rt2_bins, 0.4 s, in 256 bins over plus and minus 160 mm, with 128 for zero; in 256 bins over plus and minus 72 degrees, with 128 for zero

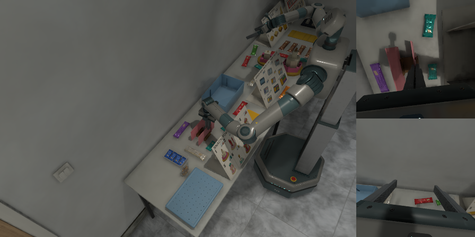R 615 -391 388, 76 -10 -64, -14 -99 0, 128. L 600 439 103, 1 1 -100, -99 11 -1, 2. Base. Camera 74 1438 1560, 40 -51 -76, -85 -52 -10

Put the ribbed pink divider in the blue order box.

0 128 128 128 128 128 128 0 129 125 185 128 128 136 255 128 128 128
